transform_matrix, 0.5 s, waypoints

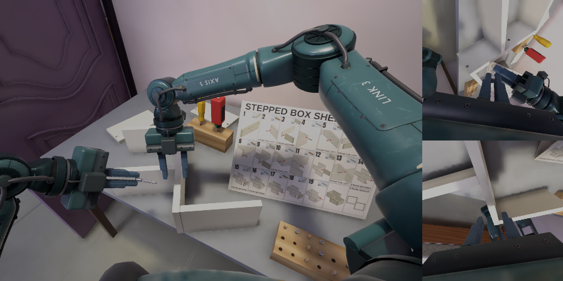R 444 -66 171, -30 9 -95, -31 -95 1, 40. L 431 34 213, 19 -74 -64, 57 -45 69, 8. Base. Head -22 42. Camera 107 -31 580, 69 -28 -67, -37 -93 0
right matrix: 0.901 -0.310 -0.304 0.444 -0.296 -0.951 0.094 -0.066 -0.318 0.006 -0.948 0.171; gripper: 0.040
left matrix: 0.801 0.568 0.189 0.431 0.496 -0.453 -0.741 0.034 -0.335 0.687 -0.645 0.213; gripper: 0.008
base: 0.000 0.000 0.000
head: -0.382 0.733

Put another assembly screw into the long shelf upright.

right matrix: 0.901 -0.309 -0.303 0.445 -0.294 -0.951 0.095 -0.065 -0.318 0.003 -0.948 0.171
left matrix: 0.359 0.932 -0.060 0.441 0.627 -0.288 -0.724 0.035 -0.691 0.222 -0.688 0.092; gripper: 0.000
